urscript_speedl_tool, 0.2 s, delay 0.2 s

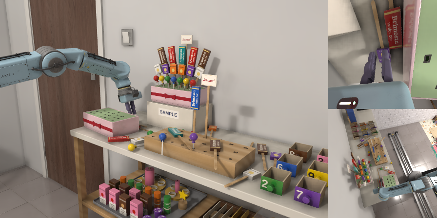R -150 336 1248, 25 96 -14, -66 7 -75, 14. Base. Camera 391, 0 25 97, 100 -1 0

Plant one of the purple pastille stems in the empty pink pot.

speedl(in_tool([0.002, 0.012, 0.027, 0.00, -0.06, 0.05]), a=5)
rq_move(207)
set_base([0.000, 0.000, 0.00])
